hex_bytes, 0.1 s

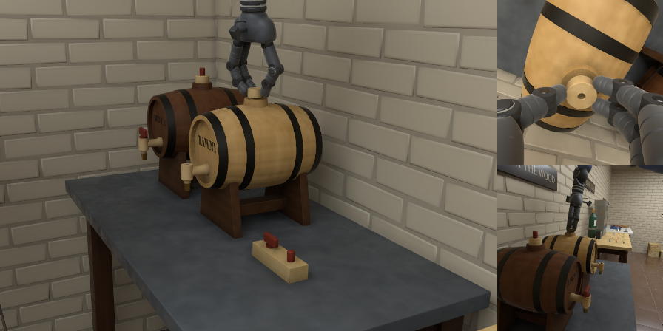R 20 184 1401, 5 99 15, -78 -6 63, 29, tips 0 -27 176, 15 24 178, -15 26 178. Camera 521, 0 26 97, 100 -1 0

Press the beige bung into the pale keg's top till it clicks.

8057FC81D800800800E988008377D88007D67E68007D67E4
